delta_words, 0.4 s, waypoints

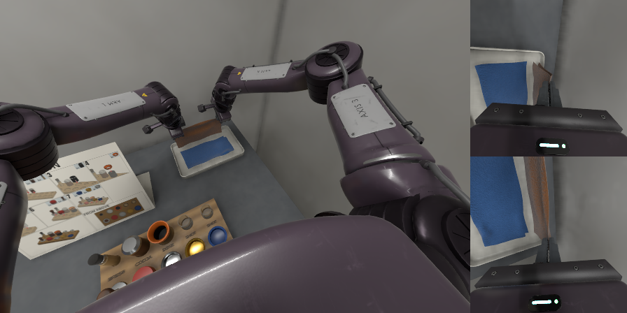R -82 514 602, -22 87 44, -41 -50 77, 2. L -268 515 507, -23 87 45, -40 -50 77, 2. Base. Camera 658, 0 81 58, 100 0 0

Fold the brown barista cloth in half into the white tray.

R right 9 down 15 near 17 tipaway 0 close 2 L right 10 down 15 near 17 tipaway 0 close 2
